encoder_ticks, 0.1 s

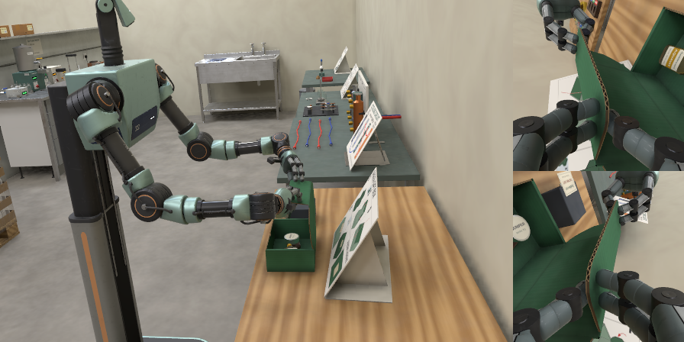R joints 24 9 69 78 -76 -72, 616 -95 1020, 30 90 -31, 26 24 94, 1, tips 0 -12 146, 12 5 145, -12 7 147. L joints 23 8 71 77 -75 -71, 615 90 1019, 31 -90 -32, -26 24 -94, 0, tips 0 10 146, 12 -6 145, -12 -8 147. Torso joints 831. Base. Camera 733 -1478 1599, -16 93 -32, 99 14 -7
2322,2145,2839,2937,1178,1232,1,0,-12,146,12,5,145,-12,7,147,2310,2138,2857,2925,1189,1243,0,0,10,146,12,-6,145,-12,-8,147,831,0,0,2048

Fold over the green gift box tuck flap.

2320,2145,2841,2935,1179,1233,6,0,-14,146,12,9,145,-12,11,147,2309,2137,2860,2922,1191,1245,5,0,13,146,12,-9,145,-12,-12,147,831,0,0,2048
